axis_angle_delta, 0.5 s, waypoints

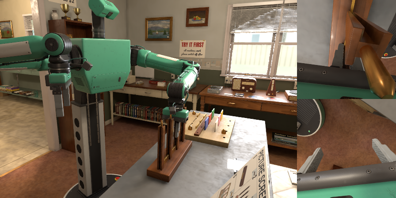R 437 -412 320, 0 0 -100, 82 -58 0, 110. L 592 28 128, -1 -1 -100, -96 -29 1, 14. Base. Camera 1106 -704 527, -66 71 -25, 73 68 1

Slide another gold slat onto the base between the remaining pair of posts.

right position: 0.0 0.0 0.0
left position: 0.0 0.2 11.1; rotation: 0.60 0.80 -0.02 0.1
base: 0.0 0.0 0.0
